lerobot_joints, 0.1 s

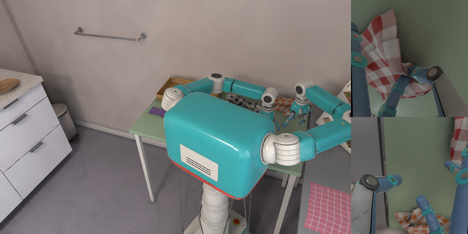R joints 80 50 -68 98 86 -88 -3, 494 -179 146, 8 2 -100, 40 92 5, 33, tips 0 -23 123, 90 0 114, 0 23 123, -96 0 108. L joints 83 13 -75 78 81 -87 -75, 430 -38 69, -1 0 -100, 91 41 -1, 0, tips 0 6 123, 84 0 118, 0 -7 121, -75 0 122. Torso joints 426. Base. Camera -696 -468 1095, 55 55 -62, 65 -75 -9
{"right_j1.pos": 79.6, "right_j2.pos": 49.7, "right_j3.pos": -68.2, "right_j4.pos": 97.6, "right_j5.pos": 85.7, "right_j6.pos": -88.0, "right_j7.pos": -2.9, "right_grip.pos": 26, "right_thumb_x.pos": 0.0, "right_thumb_y.pos": -23.1, "right_thumb_z.pos": 122.8, "right_index_x.pos": 90.0, "right_index_y.pos": 0.0, "right_index_z.pos": 113.8, "right_middle_x.pos": 0.0, "right_middle_y.pos": 22.8, "right_middle_z.pos": 123.0, "right_ring_x.pos": -96.2, "right_ring_y.pos": 0.0, "right_ring_z.pos": 108.3, "left_j1.pos": 82.7, "left_j2.pos": 13.4, "left_j3.pos": -74.7, "left_j4.pos": 78.3, "left_j5.pos": 81.2, "left_j6.pos": -86.6, "left_j7.pos": -75.3, "left_grip.pos": 0, "left_thumb_x.pos": 0.0, "left_thumb_y.pos": 6.1, "left_thumb_z.pos": 122.6, "left_index_x.pos": 84.2, "left_index_y.pos": 0.0, "left_index_z.pos": 118.1, "left_middle_x.pos": 0.0, "left_middle_y.pos": -6.6, "left_middle_z.pos": 121.4, "left_ring_x.pos": -75.5, "left_ring_y.pos": 0.0, "left_ring_z.pos": 121.9, "t1.pos": 425.7, "forward.pos": 0.0, "left.pos": 0.0, "turn_left.pos": 0.0}

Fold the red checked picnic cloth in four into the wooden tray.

{"right_j1.pos": 79.6, "right_j2.pos": 49.7, "right_j3.pos": -68.2, "right_j4.pos": 97.6, "right_j5.pos": 85.7, "right_j6.pos": -87.9, "right_j7.pos": -2.9, "right_grip.pos": 26, "right_thumb_x.pos": 0.0, "right_thumb_y.pos": -23.6, "right_thumb_z.pos": 122.9, "right_index_x.pos": 93.8, "right_index_y.pos": 0.0, "right_index_z.pos": 110.4, "right_middle_x.pos": 0.0, "right_middle_y.pos": 22.5, "right_middle_z.pos": 122.9, "right_ring_x.pos": -96.2, "right_ring_y.pos": 0.0, "right_ring_z.pos": 108.2, "left_j1.pos": 83.1, "left_j2.pos": 13.6, "left_j3.pos": -74.4, "left_j4.pos": 79.0, "left_j5.pos": 81.5, "left_j6.pos": -87.0, "left_j7.pos": -74.9, "left_grip.pos": 0, "left_thumb_x.pos": 0.0, "left_thumb_y.pos": -24.0, "left_thumb_z.pos": 94.4, "left_index_x.pos": 85.1, "left_index_y.pos": 0.0, "left_index_z.pos": 117.7, "left_middle_x.pos": 0.0, "left_middle_y.pos": 32.0, "left_middle_z.pos": 80.2, "left_ring_x.pos": -75.3, "left_ring_y.pos": 0.0, "left_ring_z.pos": 121.6, "t1.pos": 425.7, "forward.pos": 0.0, "left.pos": 0.0, "turn_left.pos": 0.0}
